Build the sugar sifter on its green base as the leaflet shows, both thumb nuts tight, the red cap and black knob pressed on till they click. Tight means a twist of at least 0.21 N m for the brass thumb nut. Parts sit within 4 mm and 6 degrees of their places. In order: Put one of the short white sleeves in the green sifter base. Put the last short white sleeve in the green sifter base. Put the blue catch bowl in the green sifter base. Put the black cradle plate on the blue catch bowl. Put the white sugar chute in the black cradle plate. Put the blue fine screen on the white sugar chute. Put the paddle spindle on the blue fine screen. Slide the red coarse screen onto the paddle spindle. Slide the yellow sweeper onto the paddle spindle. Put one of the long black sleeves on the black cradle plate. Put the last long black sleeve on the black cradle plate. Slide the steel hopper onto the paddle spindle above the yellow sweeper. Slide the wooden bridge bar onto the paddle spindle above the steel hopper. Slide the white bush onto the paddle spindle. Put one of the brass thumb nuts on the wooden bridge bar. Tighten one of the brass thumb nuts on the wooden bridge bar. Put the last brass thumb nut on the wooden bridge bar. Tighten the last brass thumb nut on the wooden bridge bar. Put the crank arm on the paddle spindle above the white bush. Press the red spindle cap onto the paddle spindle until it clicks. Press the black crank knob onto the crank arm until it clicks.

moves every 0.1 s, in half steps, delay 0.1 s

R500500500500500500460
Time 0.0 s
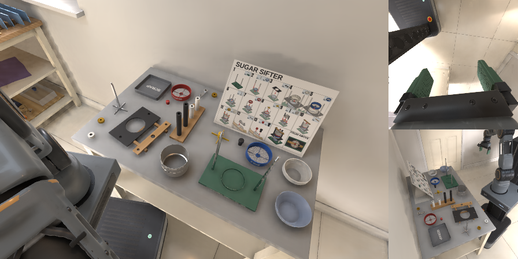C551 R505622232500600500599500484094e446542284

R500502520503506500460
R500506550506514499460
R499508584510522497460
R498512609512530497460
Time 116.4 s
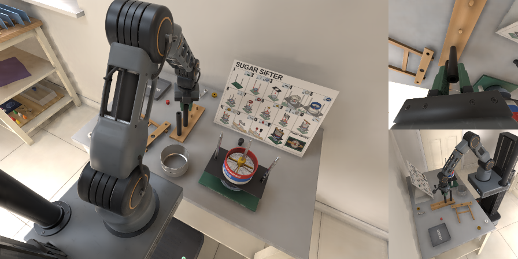C551 R503654402500600500600500505021e482547344

hold
hold
R500496500
R500474500
R502450497
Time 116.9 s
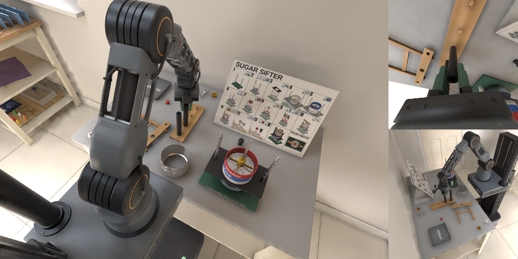C551 R503653402500600500600500505020e482547343

R514440485
R528440469500498500500
R548442449500494500500
R562444431500492500500
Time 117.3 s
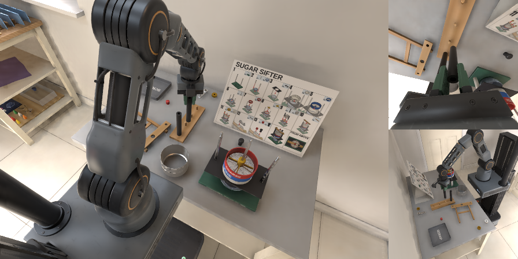C551 R508640397500600501600500507020e481542335

R568446423500494500500
R569446422500494500500
R568446423498492499500
R569446424498492499500
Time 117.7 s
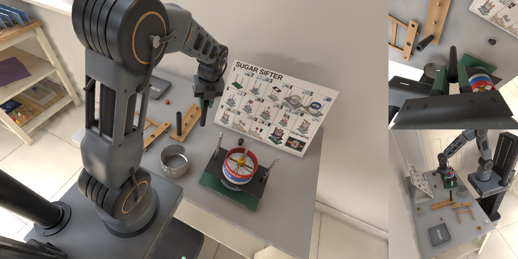C551 R522628380500600501599500512020e482536321

R569446424498494499500
R570446423498494499500
R569446422498494499500
R569446424500492500500
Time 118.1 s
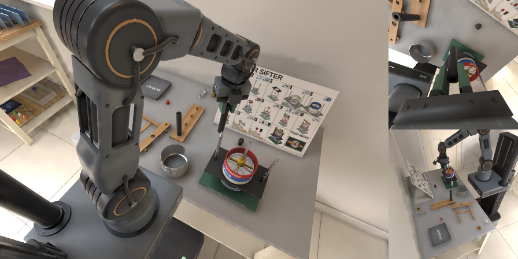C551 R538616363500600501599500517020e480533311

R569446424500492500500
R570444423498494499500
R570444423498494499500
R570446423498492499500
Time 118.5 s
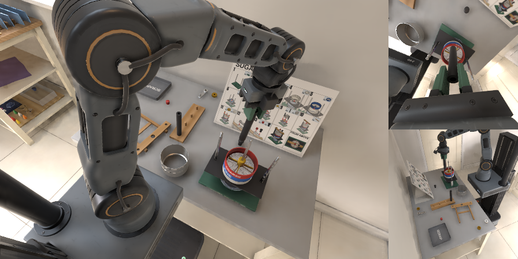C551 R552604346500600501597500522020e481532306

R569448424498492499500
R567450428498494499500
R554458441498496499500
R540472457500496500500
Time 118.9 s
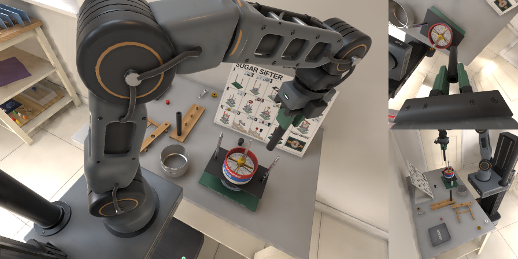C551 R567592330500600501596499527020e486533304

R520486477
hold
hold
hold
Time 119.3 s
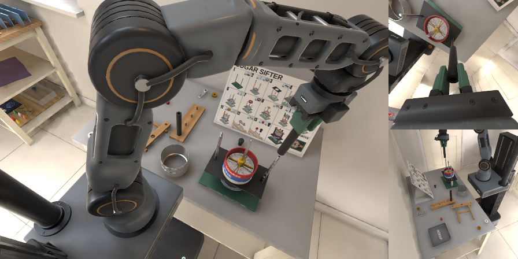C551 R571590326500600501596500529020e489534304

hold
R500502497498500499500
R498506493
R498508493
R496508495
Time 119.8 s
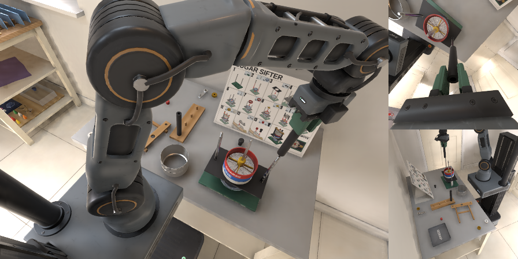C551 R570590325501600500596499529020e489534303

R497508498
R498506499
R501508498
R500510500
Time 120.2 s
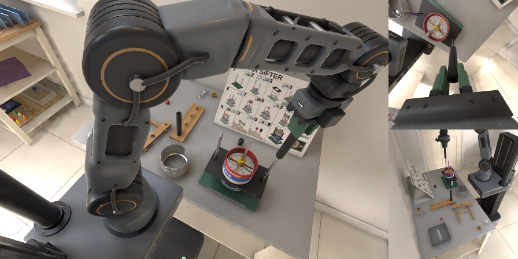C551 R570592324501600500596499529020e488534303

R500508500
R500506500
R500504500
hold
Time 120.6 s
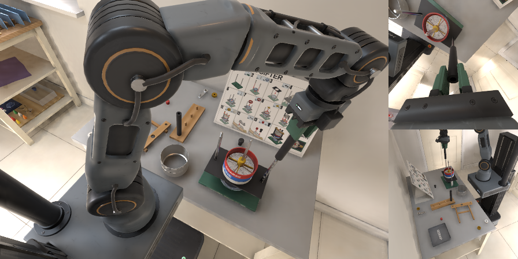C551 R570594324501600500596499529020e489534303

hold
R500512500
R500524500
R500534500
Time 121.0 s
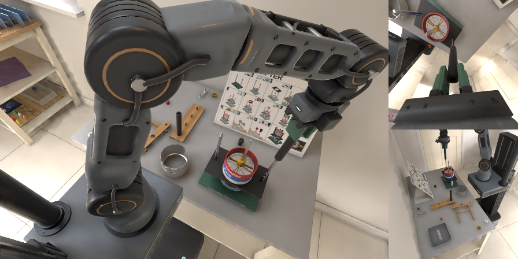C551 R570595324501600500596499529020e489534303

R500544500
R500564500
R500582500
R500590500
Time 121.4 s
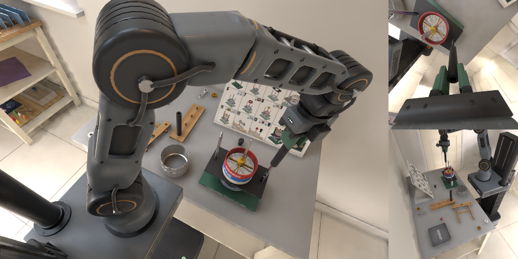C551 R570608324501600500596499529020e492535304

R500590500
R500582500
R500572500
R498552499
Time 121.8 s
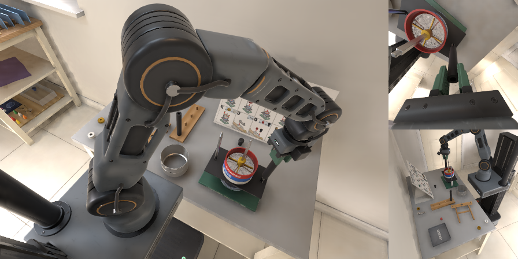C551 R570626324501600500596500529020e497537305

R497534500
R500514500
hold
hold
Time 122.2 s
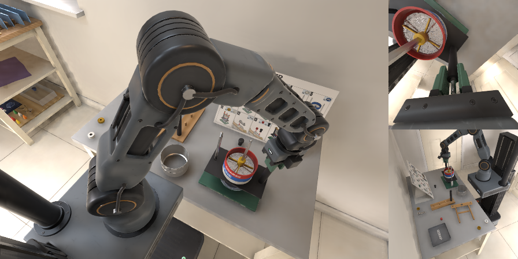C551 R570634324501600500596499529020e501539306

R500502500498500499520
hold
R500502500500500500500
hold
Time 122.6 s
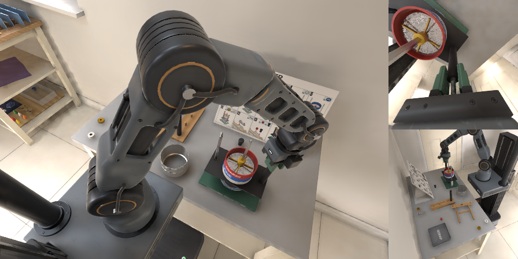C551 R570634324501600500596499529024e501539306

hold
hold
R500484500
R500460500
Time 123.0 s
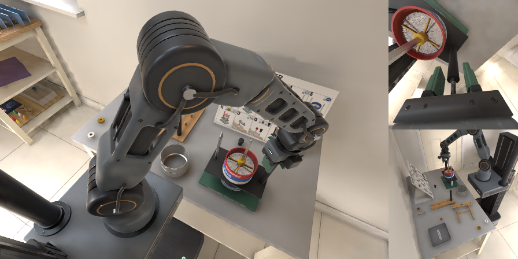C551 R570634324501600500596499529040e501539306

R499444504
R497442510
R494458521
R490484530
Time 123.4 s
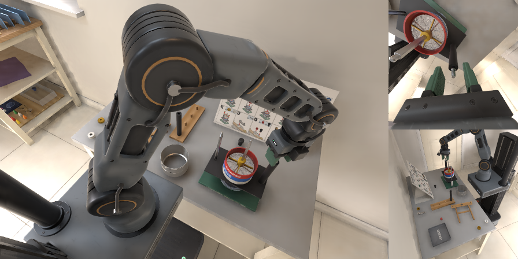C551 R570622326501600500596499529040e495536306

R483506550500502500500
R469520572500508500500
R455526586500516500500
R443528592500524500500
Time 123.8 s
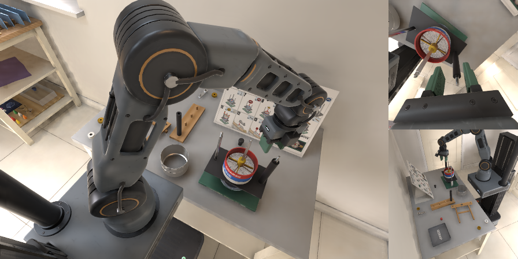C551 R565623336501600500597499526040e494536309

R429528592502534501500
R418528586502544501500
R411526576501554498500
R404526568501562498500
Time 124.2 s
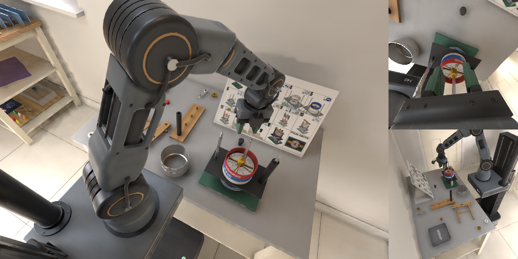C551 R550630356501600499600499501040e491536315

R400526563502566501500
R398524559502570501500
R398524559502570501500
R397524558502570501500
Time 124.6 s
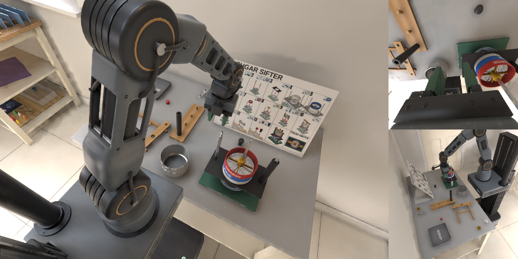C551 R529635371501600499588499453040e484535319

R397526558502570501500
R400524557502570501500
R414520548502560501500
R437516538502544501500
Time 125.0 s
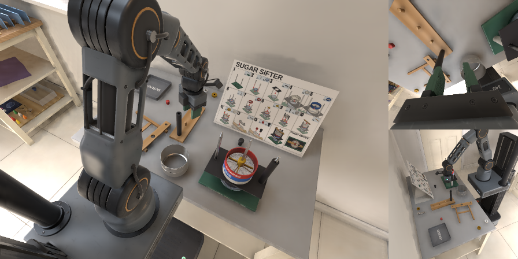C551 R506641383501600500552499414040e479536325

R460510523502528501500
R483504510502512501500
hold
hold
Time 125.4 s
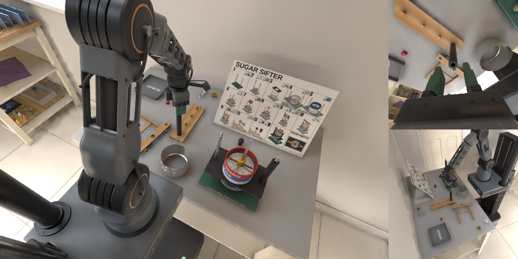C551 R496643389501600500531500405040e476537329

hold
R500524500
R500548500
R502554501
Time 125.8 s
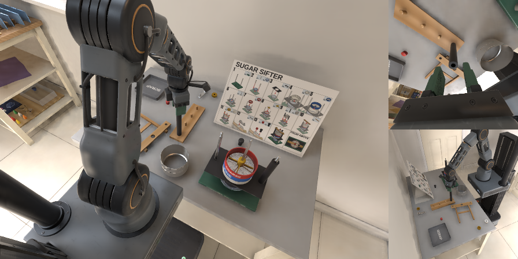C551 R496647389500600501531500405040e477539332

R500542500
R500524497
hold
R500500500
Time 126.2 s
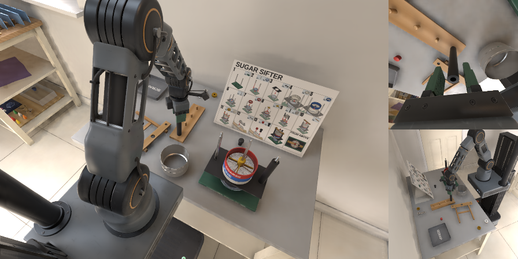C551 R496655389500600500531500405040e479541336

hold
R500500500500500500460
hold
hold
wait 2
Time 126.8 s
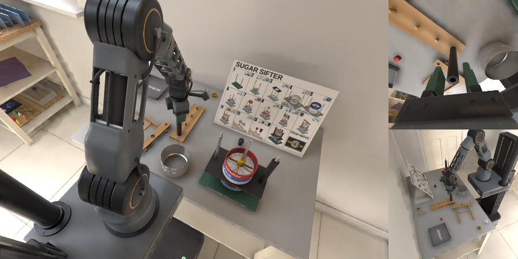C551 R496654389500600501531500405031e479541336

hold
hold
hold
R500496500
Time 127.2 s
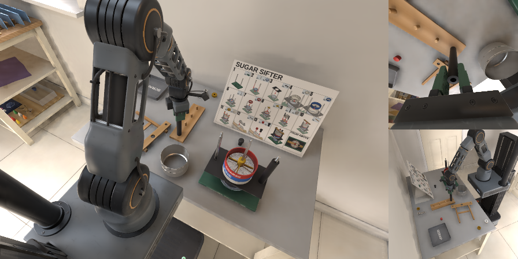C551 R496654389500600501531500405021e479541336

R500474500
R501448498
R512428487
R526418475500502500500
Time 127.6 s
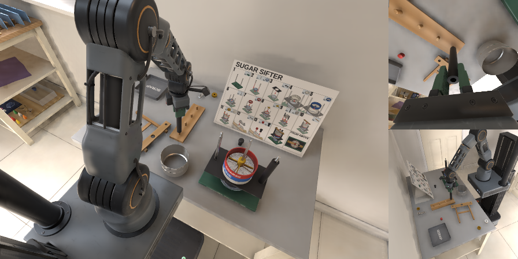C551 R497644388501600501531501405021e477537328

R539414462
R547412450
R551410446
R551410446
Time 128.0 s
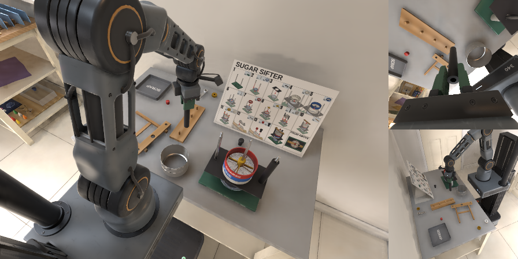C551 R506627379500600501530501405021e475533316

R552410444498502499500
R553412442
R554414441
R555418436
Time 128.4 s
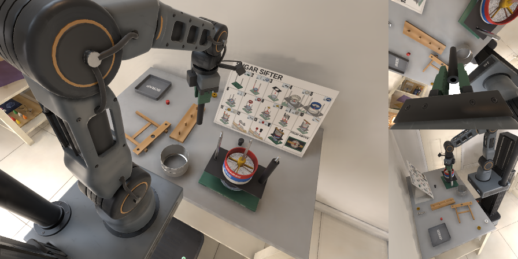C551 R517607366501600501529501404021e470530303

R558424433497502500500
R557432430
R547450440
R535466456
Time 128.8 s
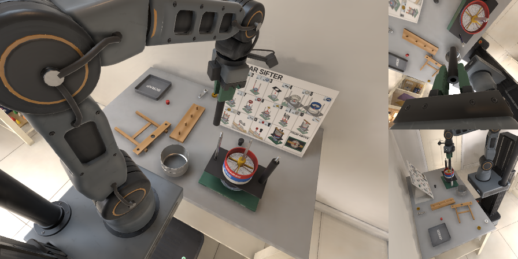C551 R530590350500600500529500404021e465530297

R520482477
R508496493500502500500
hold
R500500500
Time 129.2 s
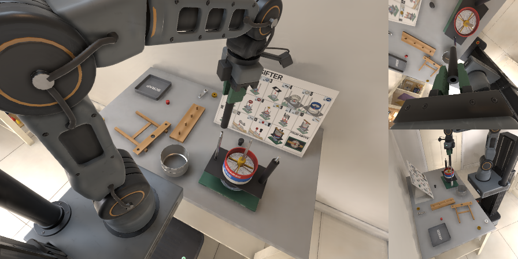C551 R532588347500600500528500404021e465530297

hold
R498502499
R498506496
R498508496
R498508496
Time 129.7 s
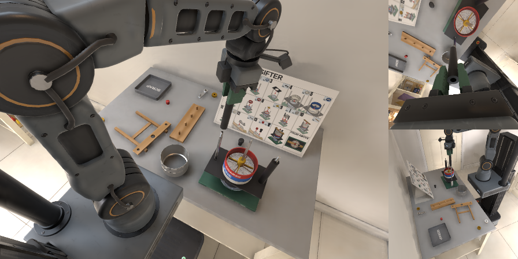C551 R532589347500600500528500404021e465530296

R496508495498500499500
R496506495
R498506496
R498508496
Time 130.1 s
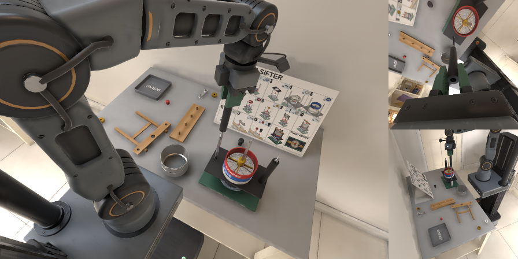C551 R531591346501600500528499404021e464530296

R500508497
R501508498
R500508500
R500508500
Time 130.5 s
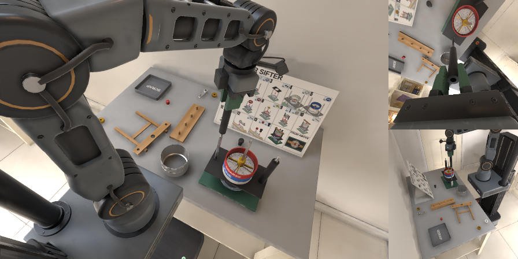C551 R531593345501600500528499404021e464530296

R500508500
R500508500
R500506500
hold
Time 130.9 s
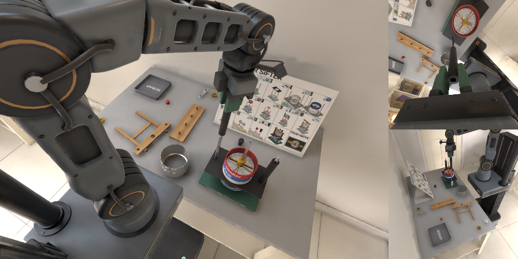C551 R531595345501600500528499404021e464530296

hold
hold
R500510500
R500524500
R500534500
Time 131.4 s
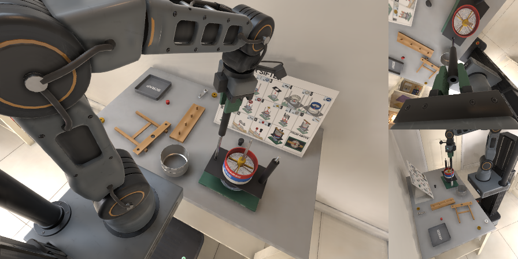C551 R531596345501600500528499404021e464530296

R500544500
R500562500
R500580500
R500590500
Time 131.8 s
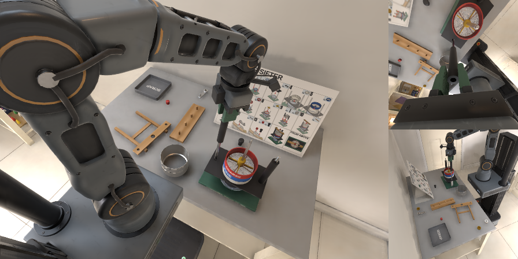C551 R531606345501600500528499404021e466530298

R500590500
R500584500
R500572500
R498552499
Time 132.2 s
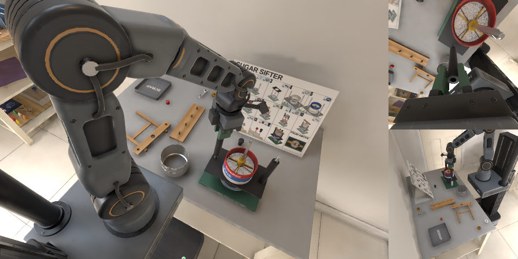C551 R531626345501600500528499404021e474531303

R498532499
R498514499
R500504500
hold
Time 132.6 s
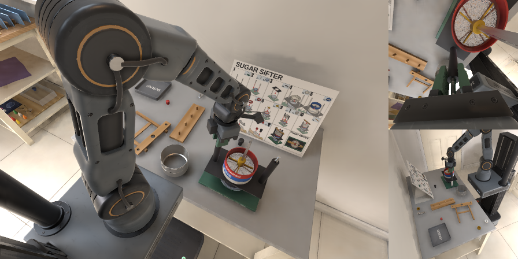C551 R531634345501600500528499404021e478532306

hold
R500500500
hold
hold
hold
R500500500500500500513
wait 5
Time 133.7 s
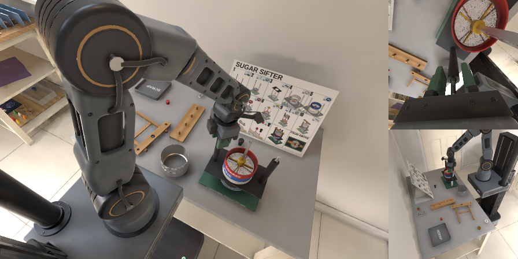C551 R531634345501600500528499404034e478532306

R500490500
R500468500
R499446502
R493434502
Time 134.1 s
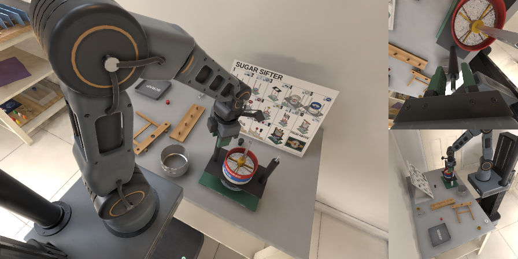C551 R531629345501600500528500404034e474531304

R488438506
R479454512
R466480519500504500500
R446512529500514500500
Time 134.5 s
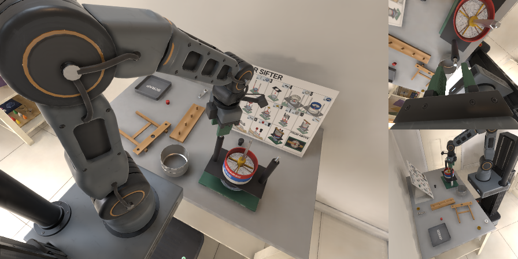C551 R528618347501600500528500404034e469530300

R432544534500522500500
R432572534502526501500
R436590532502528501500
R440598530502530501500
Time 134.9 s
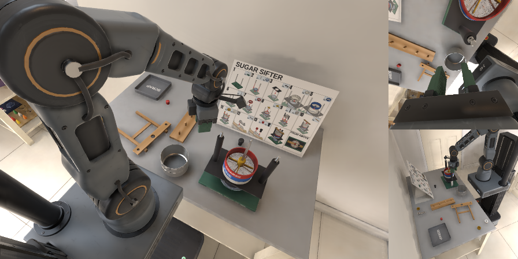C551 R515627354501600500513500401034e468530300

R441602528502532501500
R445600526502530501500
R450590523502526501500
R461568518502522501500
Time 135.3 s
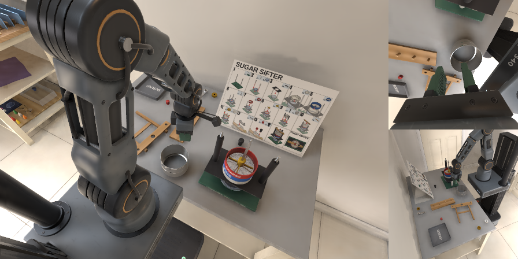C551 R501651361501600500488500401034e477534319

R474544511502514501500
R489522504
R497506500500502500500
hold
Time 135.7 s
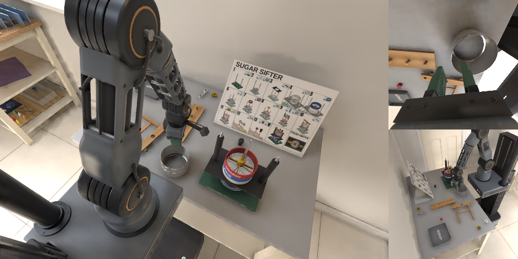C551 R496659363500600500479500402034e478536325

hold
R499526502500500500491
R499550502
R500552503
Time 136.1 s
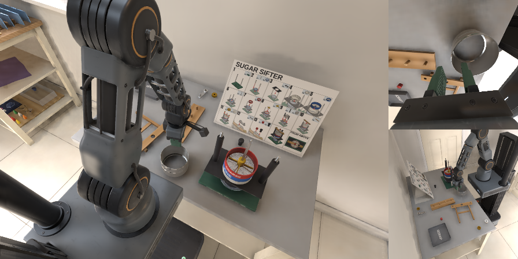C551 R496661363501600500479500402034e479537327

R500540500
R501522498
hold
R500500500
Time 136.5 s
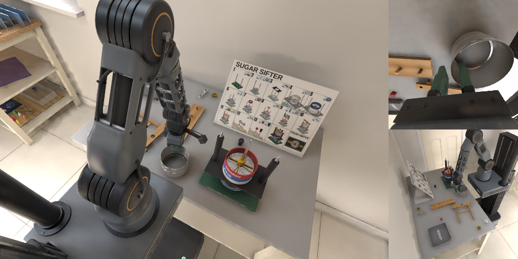C551 R496670363500600500479500402025e483542335

hold
hold
hold
R500500500500500500475
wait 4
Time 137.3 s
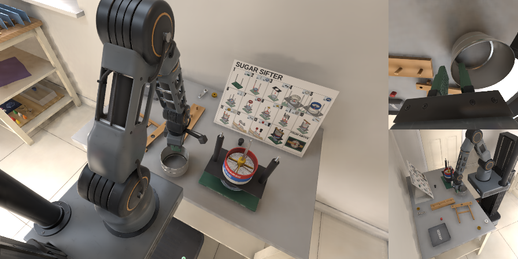C551 R496670363500600500479500402020e483542335

hold
hold
hold
R500484500
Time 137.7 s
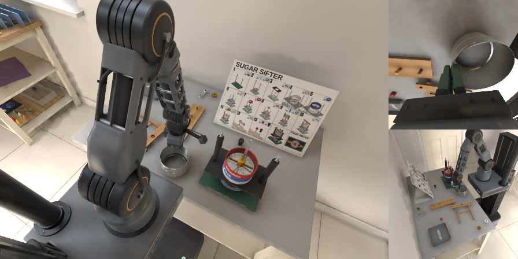C551 R496670363500600500479500402005e483542335

R503458500
R512430494
R524408488500500500500
R531396486
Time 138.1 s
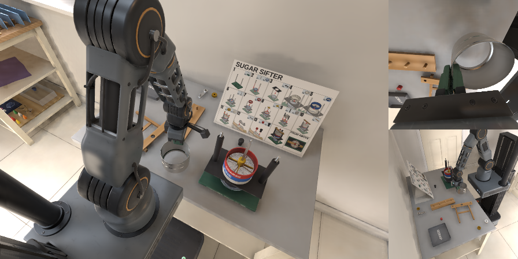C551 R499656362501600501479501402005e478535321

R535394484
R535394484
R535394484
R536392485
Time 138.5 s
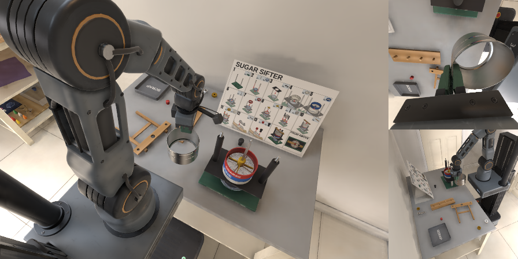C551 R506632358501600501479501402005e469530302

R536392485
R536394485
R536394485
R546400485500502500500
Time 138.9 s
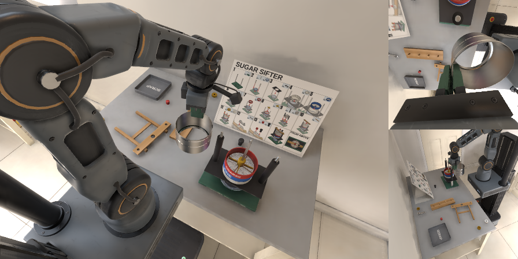C551 R513611355501600501479501402005e464530295

R566414482
R586442482
R602476481
R610500483498502499500
